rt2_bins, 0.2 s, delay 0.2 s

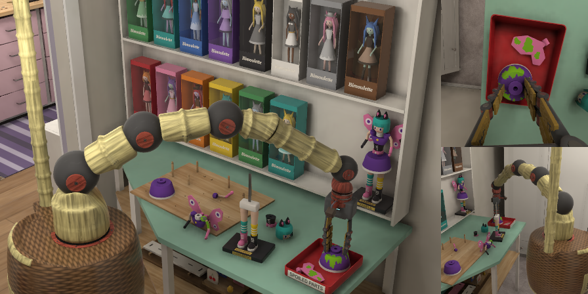R 789 -230 852, -2 -1 -100, -56 83 0, 46. Base. Camera -323 -1654 2064, 40 81 -44, 90 -44 -1

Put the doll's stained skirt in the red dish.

0 128 130 142 128 128 128 165 128 128 128
